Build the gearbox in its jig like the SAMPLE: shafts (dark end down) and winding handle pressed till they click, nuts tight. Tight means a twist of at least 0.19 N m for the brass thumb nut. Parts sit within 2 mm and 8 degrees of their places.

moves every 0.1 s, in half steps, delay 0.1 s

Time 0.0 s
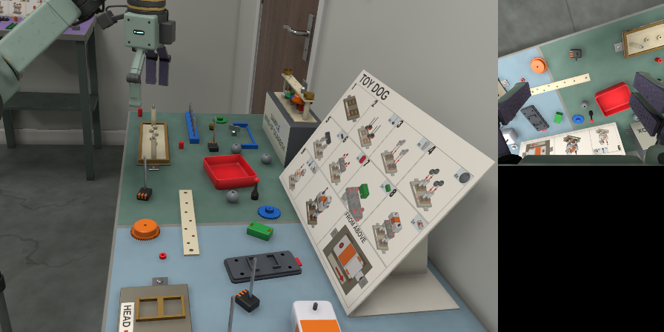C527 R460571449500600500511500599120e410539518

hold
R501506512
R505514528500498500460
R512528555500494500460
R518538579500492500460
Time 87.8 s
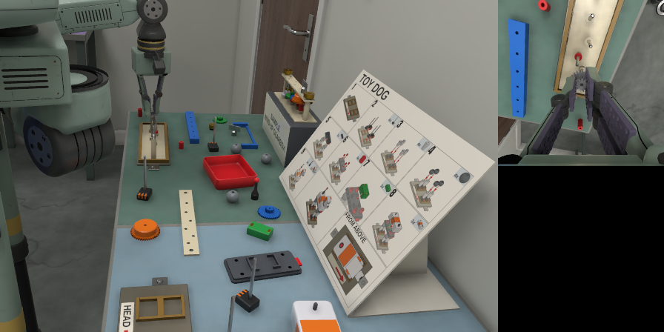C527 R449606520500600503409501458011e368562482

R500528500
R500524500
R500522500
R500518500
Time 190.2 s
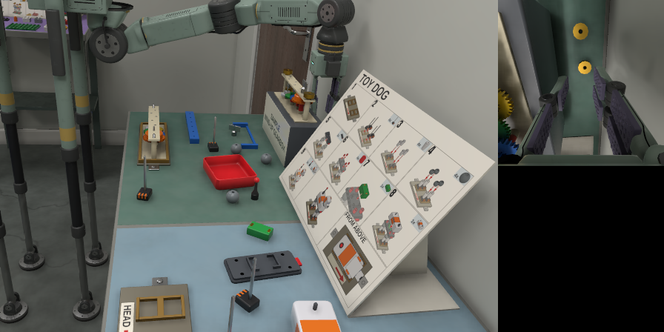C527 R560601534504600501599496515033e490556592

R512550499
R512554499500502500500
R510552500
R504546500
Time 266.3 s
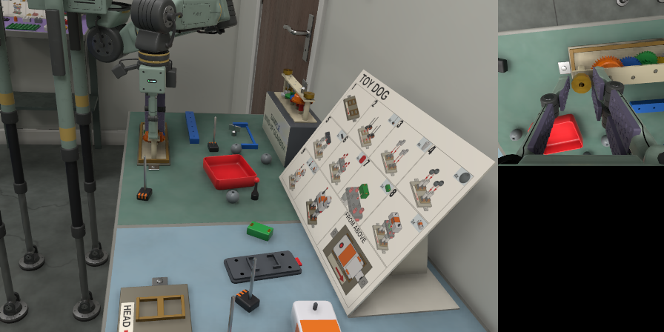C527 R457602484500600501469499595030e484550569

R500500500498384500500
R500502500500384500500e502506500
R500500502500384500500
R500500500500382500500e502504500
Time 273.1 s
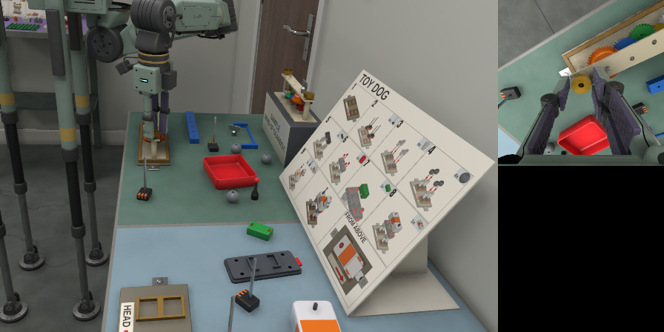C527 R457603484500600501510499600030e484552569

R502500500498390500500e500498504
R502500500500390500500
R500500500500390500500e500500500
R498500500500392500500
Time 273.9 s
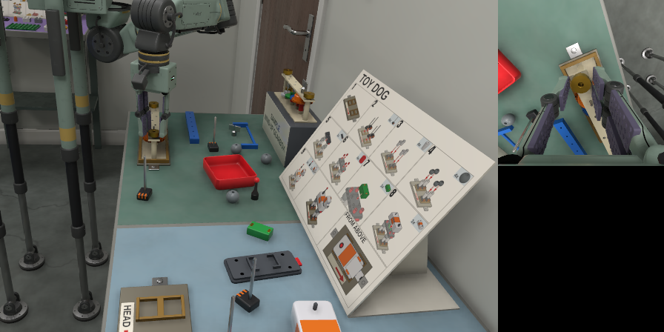C527 R457603484500600500400500501030e484550569

R500500500500392500500
R500500500500390500500e502506500
R500498500500388500500e502504500
R500502500500388500500e502506500
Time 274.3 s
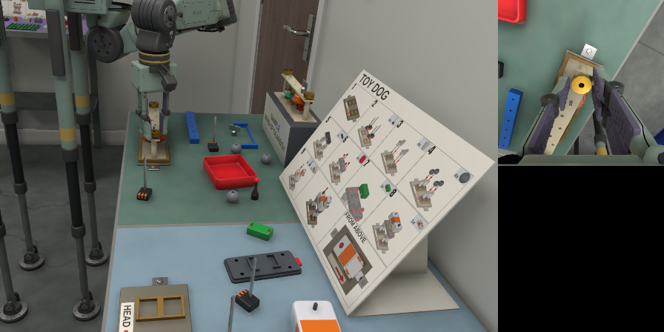C527 R457603484500600500432500427030e484551569

R500500500500392500500e502504500
R498500500500390500500
R500500500500390500500e500498500
R500500500500390500500e500502500
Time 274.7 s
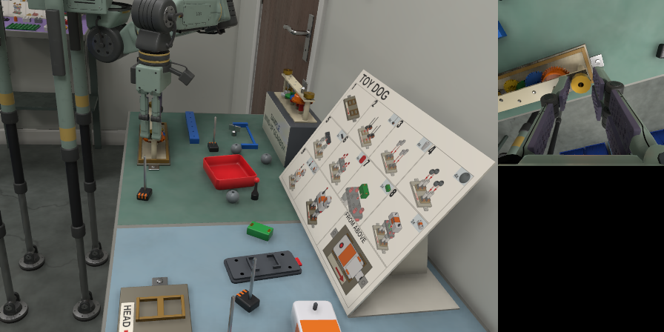C527 R457603484500600500507500400030e484550570

R500500500500390500500
R500498500500396500470
R500500500500436500500
hold
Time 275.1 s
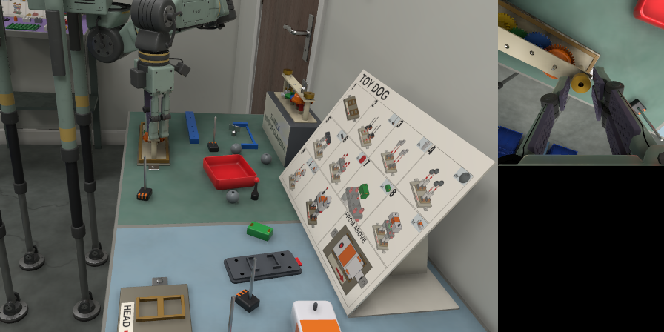C527 R457602484500600500574500433029e482546570

R500500500
hold
hold
R500500500500500500500
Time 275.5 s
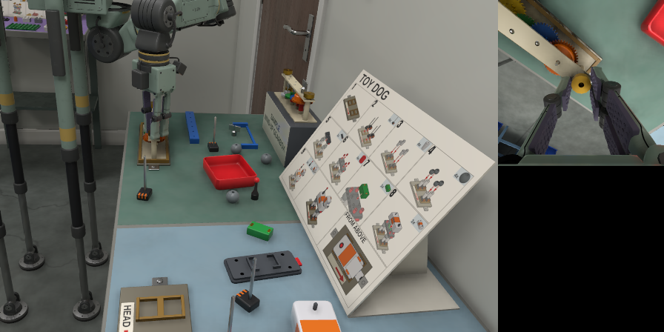C527 R457603484500600500577500436024e482546570

hold
R500500500500508500500
R500500500500550500500
R500500500500594500500e514534493
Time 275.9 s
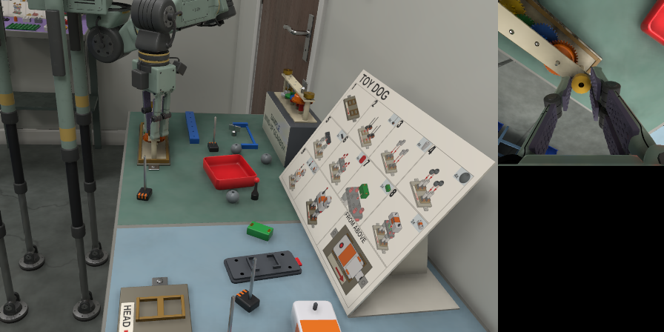C527 R457603484500600500572500431024e483547570

R500500500500614500500
R500500500500620500500
R500500500500620500500
R500500500500618500500
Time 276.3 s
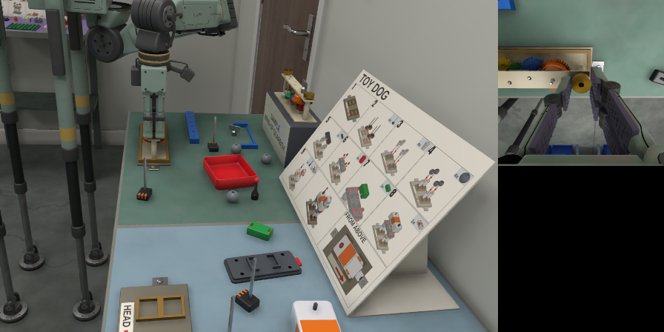C527 R457603484500600500496500400024e486555569

R500500500500620500500e508536490
R500500500500618500500
R500500500500620500500e500508494
R500500500500620500500e498496498
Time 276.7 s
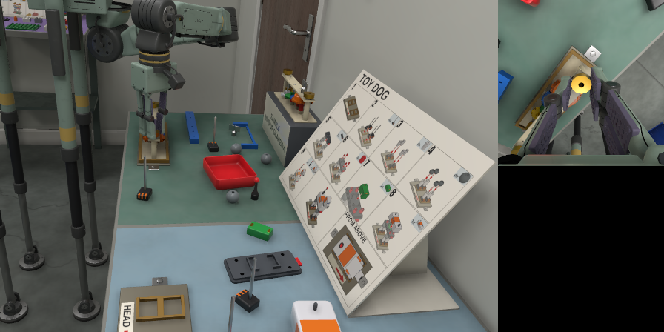C527 R457603484500600500420500441024e487560567

R500500500500618500500
R500500498500618500500e500498500
R500500498500618500500
R500500500500618500500e502508500
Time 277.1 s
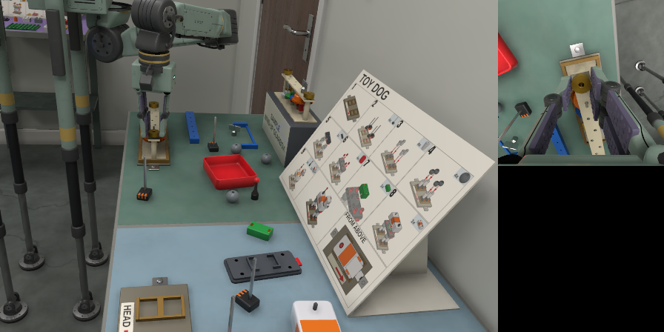C527 R457603484500600500403500525024e487560567

R500500500500620500500e498492502
R500500500500618500500
R500500500500618500500e500500500
R500500500500618500500e498492502
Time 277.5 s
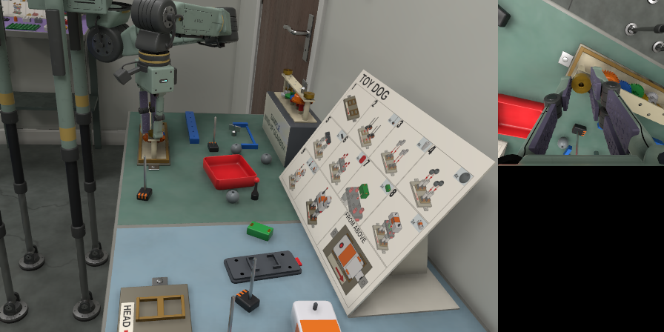C527 R457603484500600500458500591024e487560567

R500500500500620500500
R500500500500616500500e500500500
R500500500500618500500e500494504
R500500500500620500500
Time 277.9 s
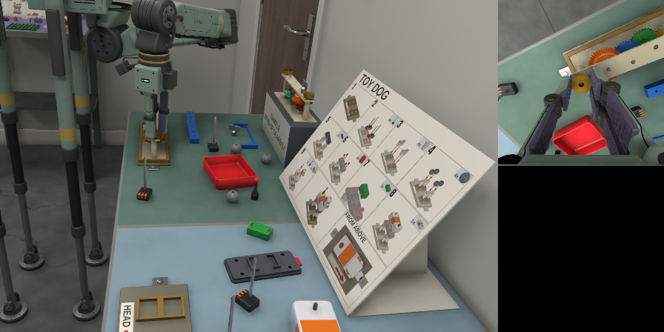C527 R457603484500600500544500590024e487559567

R500500500500620500500e500500500
R500500500500620500500e498494500
R500500500500620500500
R500500500500612500500
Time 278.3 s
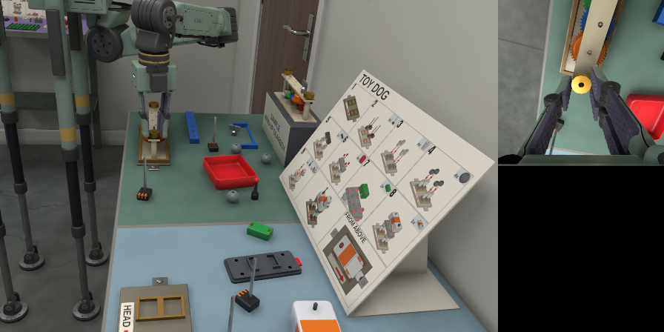C527 R457603484500600500598500521024e487561567

R500500500500570500500
hold
hold
hold
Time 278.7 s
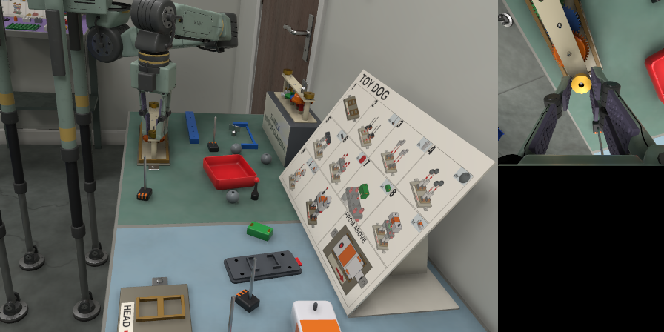C527 R457603484500600500598500479024e487563566

R500500500500500500510
R500500500500500500506
hold
hold
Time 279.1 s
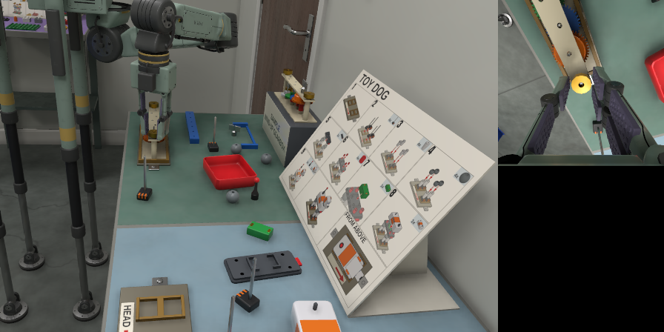C527 R457603484500600500598500479030e487563566

R500500500500476500500
R500500500500432500500
R500500500500402500500
R500500500500392500500
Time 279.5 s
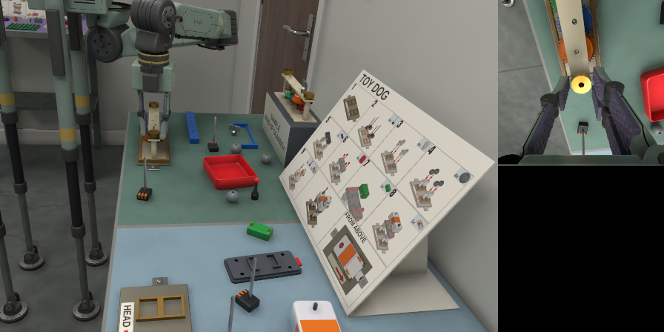C527 R457603484500600500598500522030e487560567

R500500500500388500500
R500500498500388500500
R500500498500392500500
R500498500498390500500
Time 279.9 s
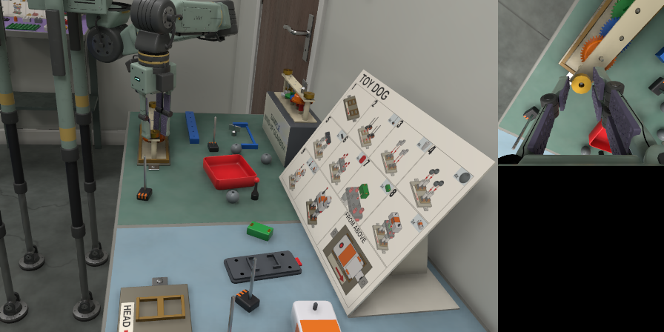C527 R457603483500600501558500582030e486556568

R500498500498390500500
R500500500500390500500e498492504
R502500500500390500500
R502500500500390500500e502504500
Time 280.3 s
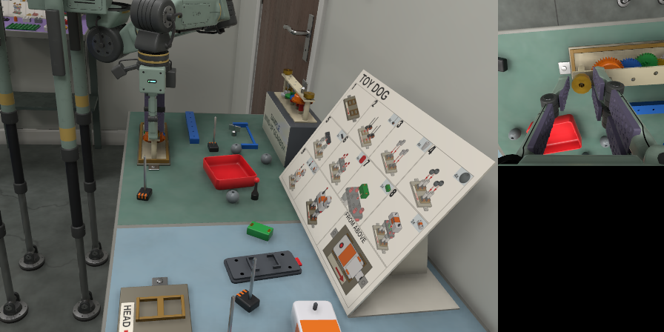C527 R457603483500600500469500595030e484550569

R500498502500388500500e502504500
R500502500500390502500e502504500
R500500500500390500500e500500500
R500500500500388500500
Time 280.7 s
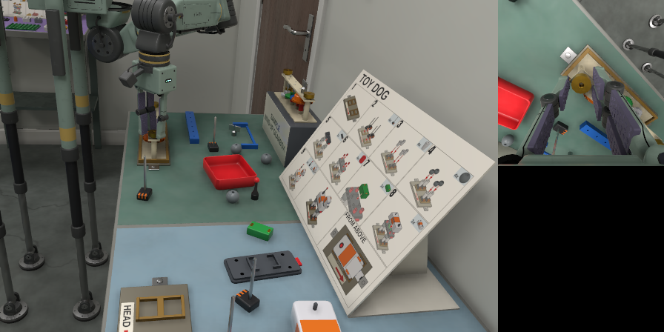C527 R457603484500600500414499551030e484551569

R500500500500390500500e500500500
R500500502500390500500e502504500
R500502500500390500500e500502500
R500498500500390500500e500502500
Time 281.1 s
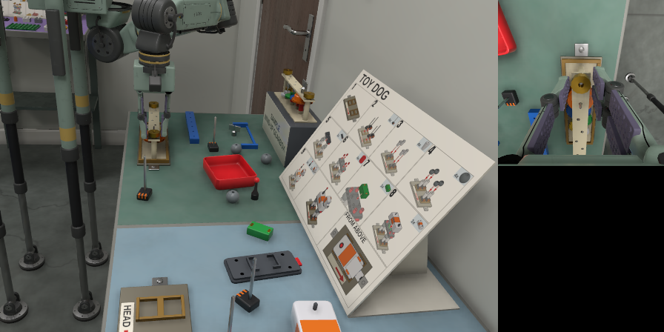C527 R457603484500600500408500461030e484550570

R500498500500390500500e498496498
R500500500500392500500e502504498
R500500502500390500500
R500502502500392500500e502504500
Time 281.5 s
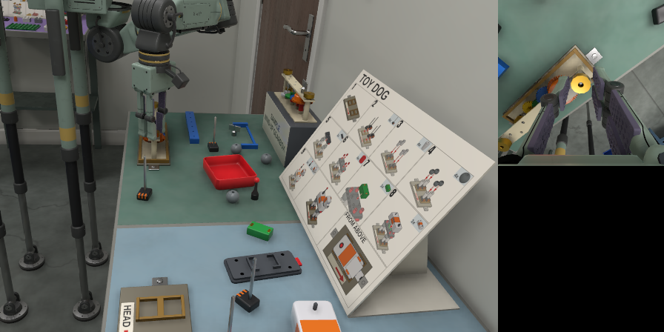C527 R457603484500600500466500406030e484550570

R500500500500390500500e502506498
R498502498500390500500e500504498
R500498500500390500500e500502498
R500498500500390500500
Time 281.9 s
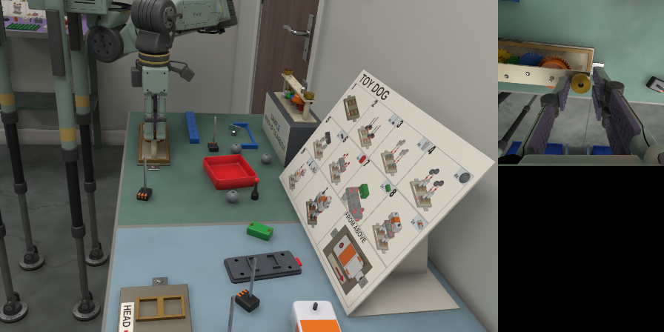C527 R457603484500600500547500412030e484551570

R500500500500416500470
R500500500500460500500
hold
hold
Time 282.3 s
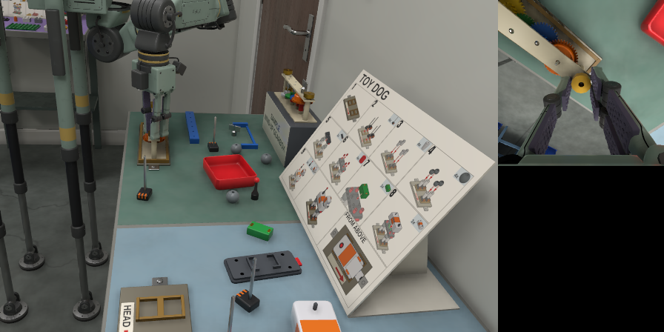C527 R457603484500600500577500436025e483548570

hold
hold
hold
hold
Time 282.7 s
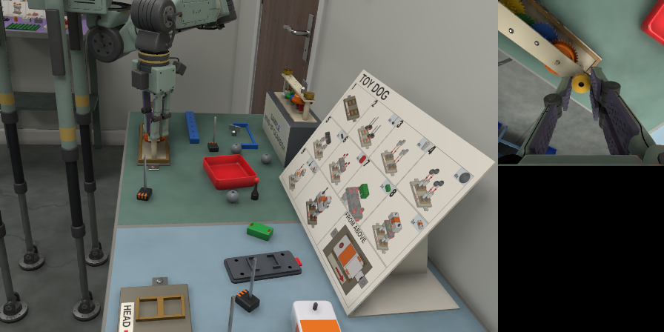C527 R457603484500600500577500436024e483548570

R500500500500526500500
R500500500500574500500e510528494
R500500500500608500500
R500500500500618500500
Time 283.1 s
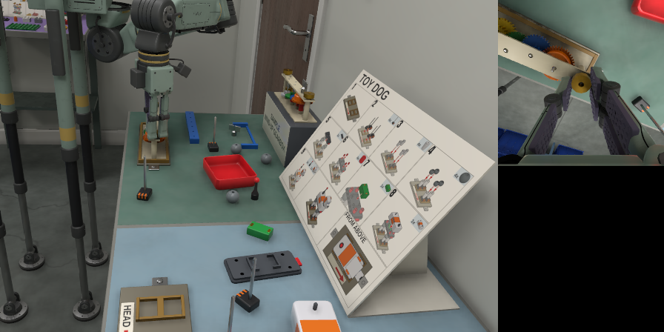C527 R457603484500600500539500408024e485553569

R500500500500618500500
R500500500500618500500
R500500500500620500500e508538490
R500500500500622500500e504524492
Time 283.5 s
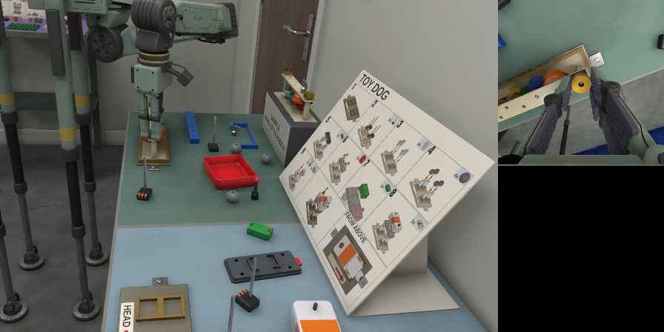C527 R457603484500600500453500412024e487559568

R500500498500618500500e498498498
R500500498500616500500
R500500498500620500500e500502498
R500500498500620500500e498494498
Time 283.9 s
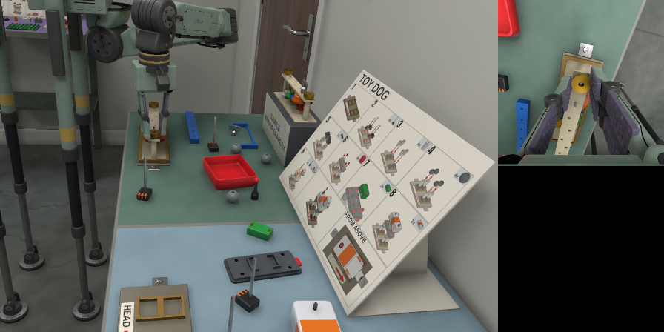C527 R457603484500600500402500480024e487560567

R500500498500620500500
R500500498500616500500e500498500
R500500498500618500500e498494500
R500500498500618500500
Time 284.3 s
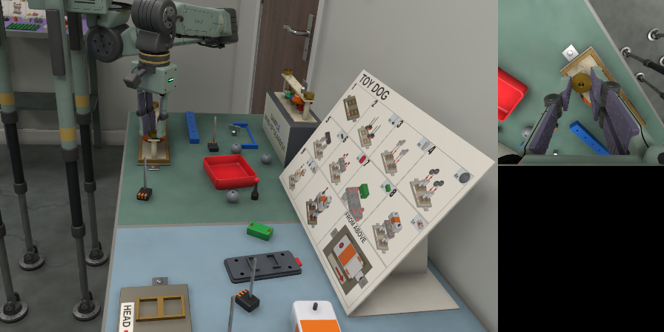C527 R457603484500600500417500556024e487560567

R500500498500616500500e500498502
R498500500500618500500e500494504
R498500500500620500500
R500500500500620500500e500498502
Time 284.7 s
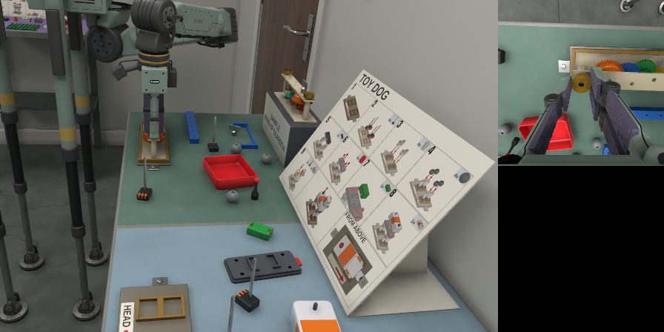C527 R457603484500600500502500600024e487561567

R500500500500618500500e500494504
R500500500500618500500
R500502500500618500500e500496502
R500500500500616500500
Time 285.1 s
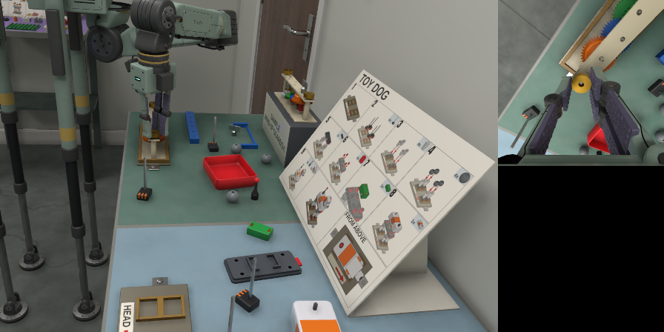C527 R457603484500600500579500561024e487560567

R500500500500618500500
R500502500500618500500
R500500500500592500500
R500500500500546500500
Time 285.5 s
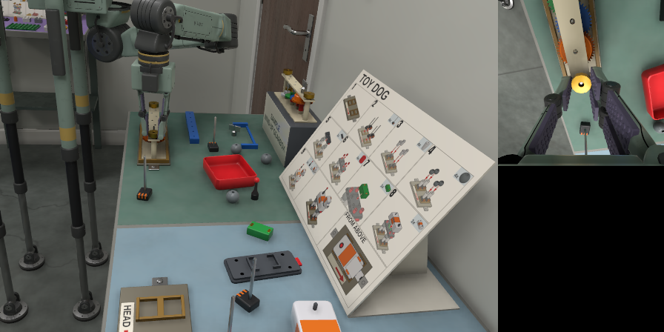C527 R457603484500600500599500484024e487564566

hold
hold
R500500500500500500510
R500500500500500500506
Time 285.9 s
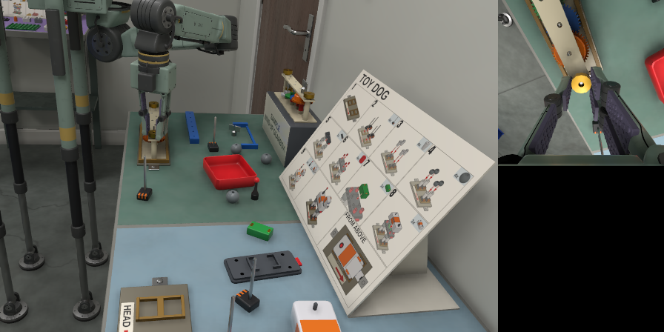C527 R457603484500600500598500479024e487564566

hold
hold
R500500500500492500500
R500500500500454500500
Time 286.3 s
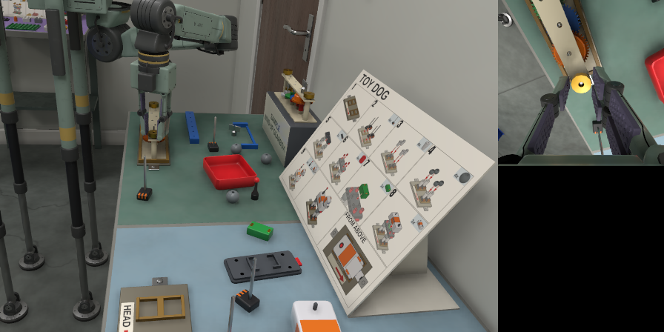C527 R457603484500600500598500482030e487564566

R500500500500414500500
R500500500500396500500
R500500500500392500500
R500500500500392500500
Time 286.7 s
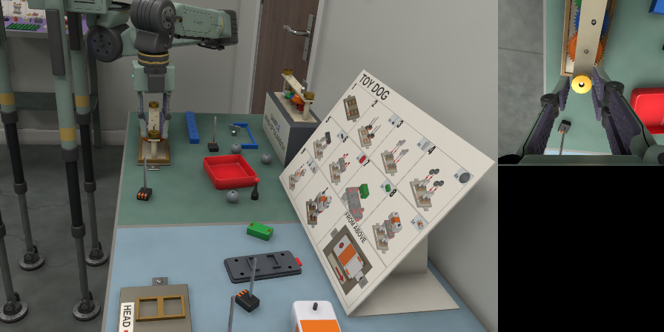C527 R456603484500600500586500551030e487560567

R502500500500394500500
R502500500500392500500
R500500500498392500500
R500498500498390500500e489464512
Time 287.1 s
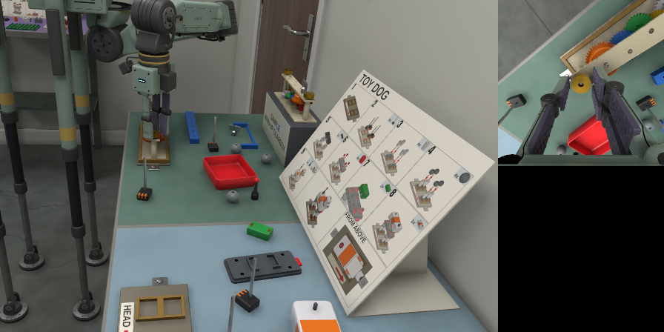C527 R457603484500600500523500597030e485554569

R500498500500392500500
R500500500500392500500e498496500
R500500500500392500500
R500502500500390502500e504510500
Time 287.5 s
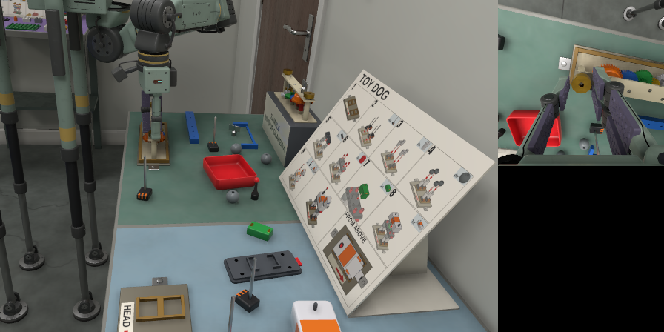C527 R457603484500600500445500584030e484550569

R500498500500390500500e502504502
R500500500500392500500e502506500
R502500500500392500500e502502500
R500500500500394500500
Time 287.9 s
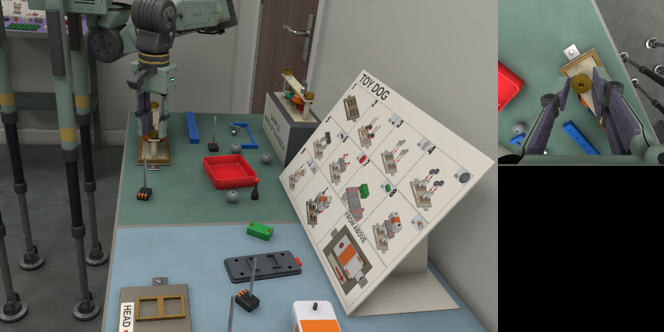C527 R457603484499600500402499517030e484551569

R500500500500392500500e500500500
R500500502500390500500e500502500
R500502500500398500470e500500500
R500498500500438498500
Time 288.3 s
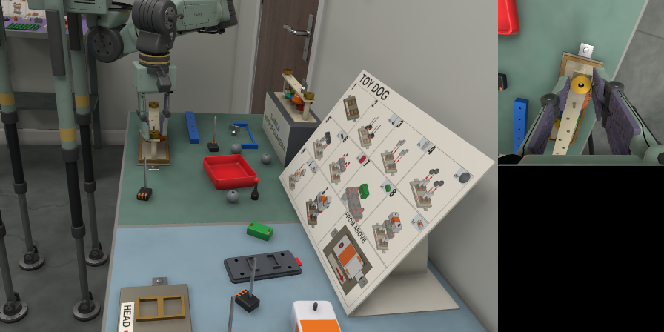C527 R457603484500600500419500441029e484550570

hold
hold
hold
hold
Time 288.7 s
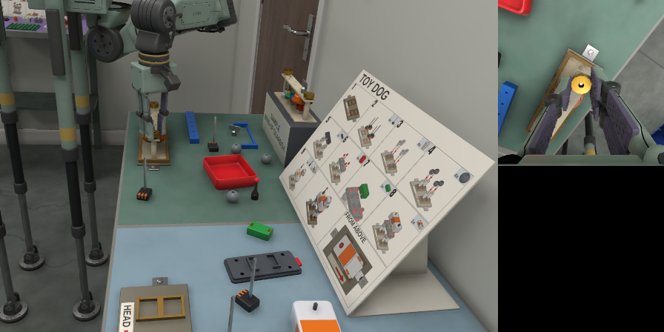C527 R457603484500600500425500434024e484550570

R500500500500508502500
R500500500500548502500
R500500500500592500500
R500500500500614500500e510538490
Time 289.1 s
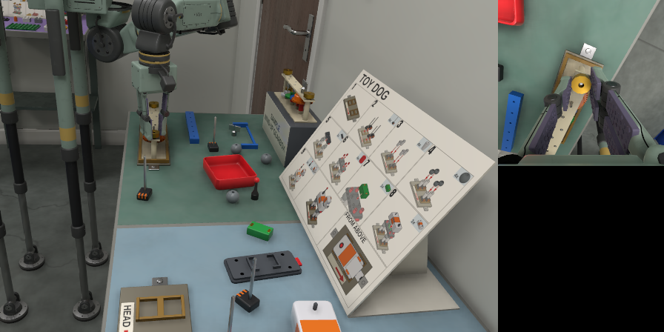C527 R457603484500600500407500464024e485553569

R500500500500618500500
R500500500500618500500
R500500500500618500500
R500500500500618500500e502508498
